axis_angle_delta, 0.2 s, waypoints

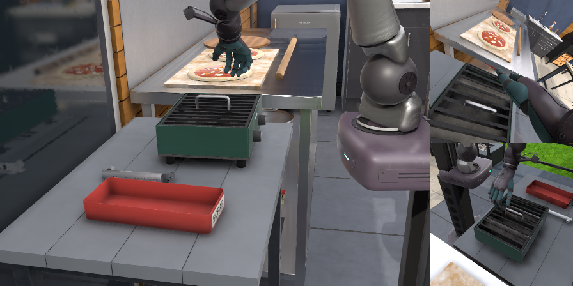R 422 -255 1018, 16 0 -99, -30 -95 -4, 0, tips 64 95 80, 23 80 105, 5 84 111, -13 79 106, -31 69 91. Base. Camera 372 1033 1345, 6 -93 -37, -100 -5 -4

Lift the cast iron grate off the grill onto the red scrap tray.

position: 3.9 1.1 -2.0; rotation: 0.17 -0.06 0.98 11.2; index: 0.0 0.0 0.0; middle: 0.0 0.0 0.0; ring: 0.0 0.1 0.0
